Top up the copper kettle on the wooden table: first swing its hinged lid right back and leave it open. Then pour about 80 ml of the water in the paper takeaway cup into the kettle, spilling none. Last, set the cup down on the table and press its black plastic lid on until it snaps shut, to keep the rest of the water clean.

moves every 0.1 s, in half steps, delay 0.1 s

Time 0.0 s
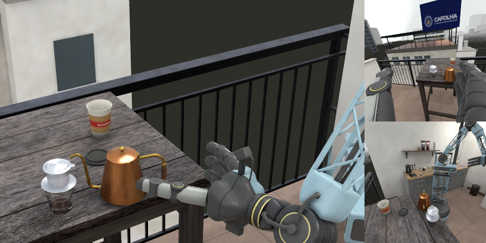C529 R506665493429507570570517570152t500408676i530590678m500590678r470590678e615571489

hold
Ri500503499r500503499
Ri500513494r500513494
Ri500520490r500520490
Ri500528482r500528482
Ri500522485r500522485
Ri500515489r500515489
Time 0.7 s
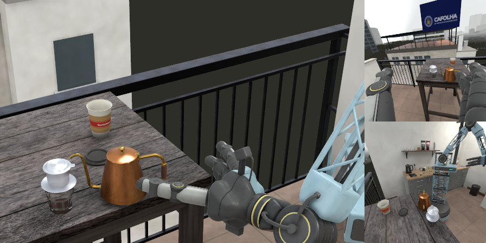C529 R506665493429508570570517570152t500407676i530617663m500590678r470617663e615571489

Ri500507494r500507494
hold
Ri500501499r500501499
R499502508494502501500t500504500m500497500
R495506520485506504500t500507500m500493500
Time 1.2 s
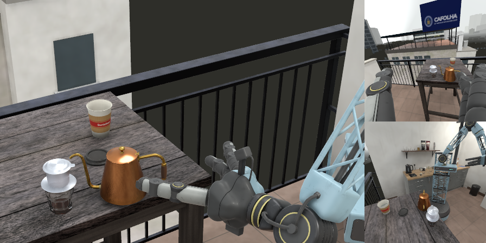C529 R506665493429508570570518569152t500408676i530622660m500589678r470622660e615570489

R489510535473514508500t500510500m500490500
R483514550460520515500t500511500m500490500
R479518564449528519500t500510499m500490499
R478522576442536524500t500508499m500489499
R475524579438542528500t500506499m500489499
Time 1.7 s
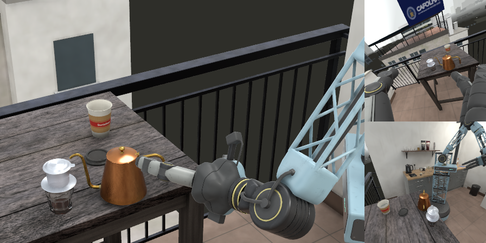C529 R502670507442526577576552540126t500423676i530623659m500573678r470623659e609567496

R475524579439546530500t500506500m500490500
R475522579441548530500t500507500m500490500e475486535
R475522579443550531500t500508500m500489500
R477522578447552533500t500508500m500488500
R477522578451556534500t500509500m500488500
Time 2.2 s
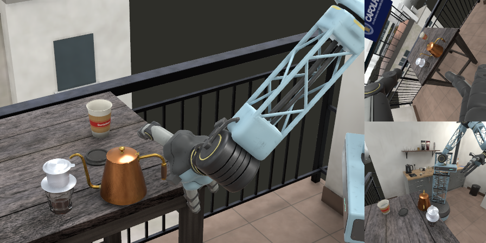C529 R497677528465553577557577473101t500432676i530623659m500557678r470623659e602564505

R478522574453558534500t500509500m500488500
R478522574455558534500t500509500m500488500
R480522574457560534500t500509500m500488500
R480520574459562533500t500509500m500488500
R480522570461564533500t500509500m500490500e470502526
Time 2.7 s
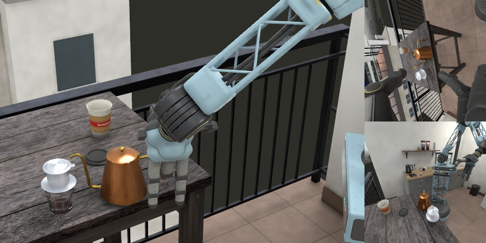C529 R492683547485574566502567425072t500444676i530623659m500539678r470623659e594563513

R480522570463566531500t500510500m500495500e470502524
R480520570465566532500t500511500m500496500
R480520572467568532500t500511500m500498500
R482522572468568530500t500512500
R483522568470568530500t500502499m500496499
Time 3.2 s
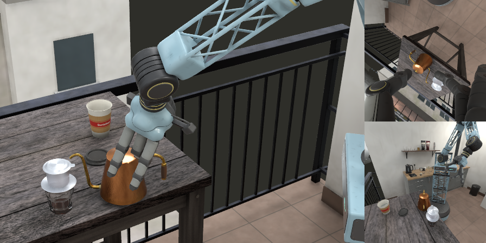C529 R487690565496589546438534429051t500458676i530623659m500533678r470623659e585564521

R483522566470570528500t500509498i500499500m500484496r500499500
R483522566470572528500t500502500i500502498m500500501r500502498
R483522568472572526500t500504500m500504501e467506534
R485520567472572526500t500502501e469506534
R485520565472572524500i500505496r500505496e471506538
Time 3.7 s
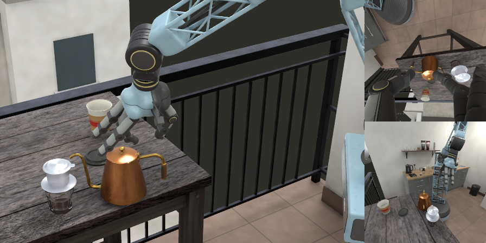C529 R482696583495597524402500481044t500464676i530621660m500531678r470621660e576566530

R485522567472572524500i500505496r500505496e470506542
R487524567472572524500i500503497r500503497e472506545
R487522563471572522500e473506547
R488520559473570521500i500501499r500501499
R486518557475566521500i500503497r500503497
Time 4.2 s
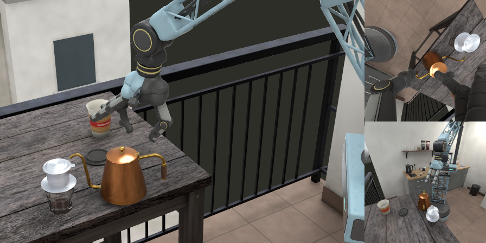C529 R479701599485599506414484548044t500465676i530622659m500532678r470622659e568568541

R487518553475562519500
R491518551475558517500
R491516547477554517500
R490514543480550515500
R491512539480546513500e486508530
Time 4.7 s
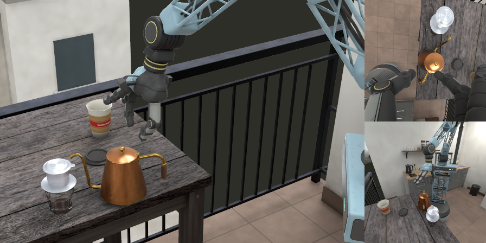C529 R475706612471596498453488588044t500465676i530622659m500532678r470622659e564569552

R491514537480542513500e486508528
R493514533482536512500
R496510528486530510500
R497506520491524507500
R496504512493516505500
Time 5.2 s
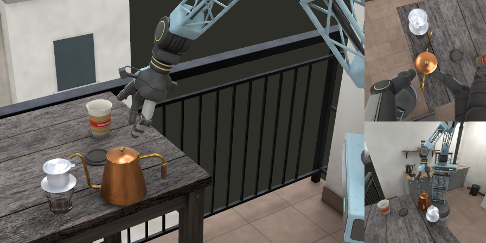C529 R474709620461592495484498599044t500465676i530622659m500532678r470622659e561571558

R497502506495508503500
hold
hold
hold
R498502500i500502498r500502498
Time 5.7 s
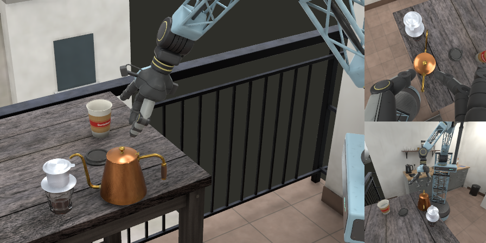C529 R473709621459591495488500599044t500465676i530622659m500532678r470622659e561571559

R494514499t500504500m500497500
R488528498500502500500t500505500m500496500
R478546497t500505500m500496500r500503497
R474558498500502500500t500505500m500496500
R476556497t500504500m500496500
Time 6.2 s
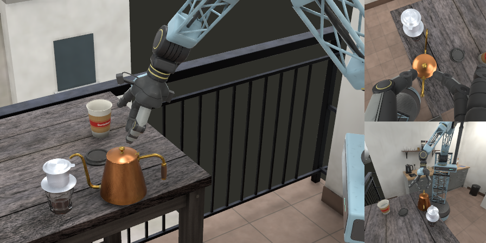C529 R469718620459591495489500599035t500470676i530621660m500528678r470621660e554576561

R480546499t500503499m500496499r500503497e467528504
R484532498t500509497i500499500m500486496r500500499e474522500
R488526498t500501500i500503497m500499500r500504496
Rt500504499i500503498m500495499r500503497
R500504500t500497501i500503497m500506502r500503497
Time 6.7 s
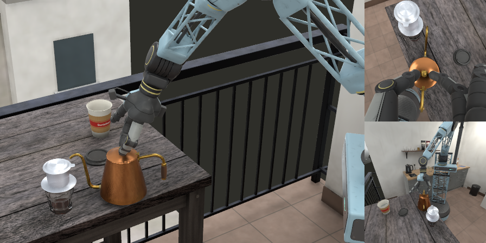C529 R465727620459591495489500599022t500475675i530620662m500521676r470619662e548582562

Rt500498501i500505496r500503497
Rm500504502r500503497
Rt500500501i500503497m500500501r500508493
Rt500504500m500495500
Rt500508500m500492500
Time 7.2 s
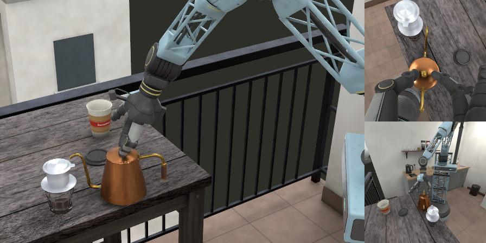C529 R465727620459591495489500599025t500474676i530624657m500523678r470619662e548582562

Rt500510500m500495500
Rt500501500m500495500
R500500502500502500500t500501500m500498500
Rt500503498i500499502m500496498r500502498
Rt500507497i500495504m500492496r500499501
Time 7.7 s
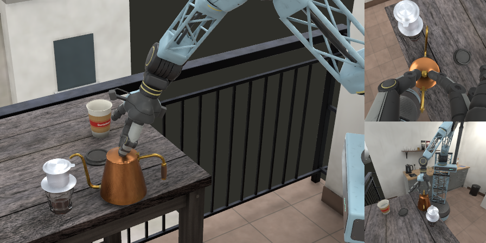C529 R465727620459591496490500599015t500478676i530625657m500516678r470622660e548582562

Rt500510496i500493506m500488495r500495504
Rt500509497i500492506r500492506
Ri500492506m500490496r500491507
Ri500492506r500492506
Ri500492505m500491497r500492505
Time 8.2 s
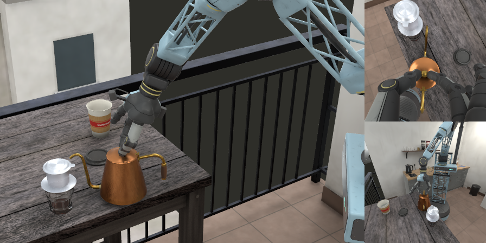C529 R465727620459591496490500599012t500479676i530614665m500514677r470612667e548582562

Ri500492505r500496502
R504494503499500504500i500492505r500498501
R508488503499500510500i500492505r500495503
R516480504498500516500i500492505m500490496r500493504
R522478505497500522500i500491504r500494503
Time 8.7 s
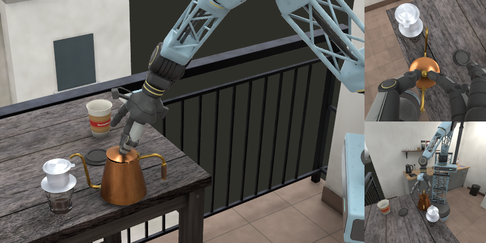C529 R467725620454588495490500599012t500479676i530602673m500515677r470604673e552579566

R528478504497500524500
R534480505496500526500i500495502r500497501
R538484505496500526500r500496502
R538488505496500528500
R538496505496500526500r500496502
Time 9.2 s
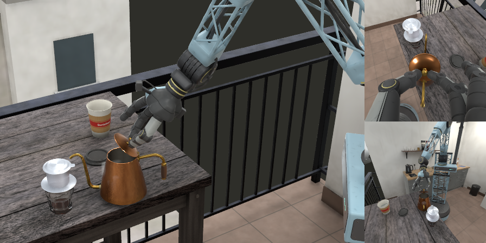C529 R475720621435576493490500599012t500480676i530595676m500515677r470597675e560573574

R539498507496500526500
R538502505497500524500
R534508505497500524500
R530510504495500520500
R526510504496500516500
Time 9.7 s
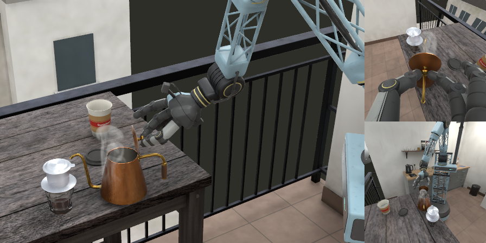C529 R484721622420560492490500599012t500480676i530594676m500515677r470595676e557576580

R520510503498500512500
R514508502499500510500
hold
R502504500t500505499m500495499
Rt500496502i500530481m500507504r500529481
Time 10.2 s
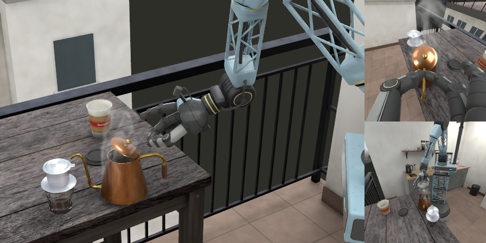C529 R487723623417554492490500599000t500486674i530594676m500507674r470595676e554579583

Rt500496502
Rt500500501i500522485m500501501r500522485
Rt500500501i500509493m500503501r500509492
R498500500500500498500t500498501
R490500499501500492500t500495501m500506501
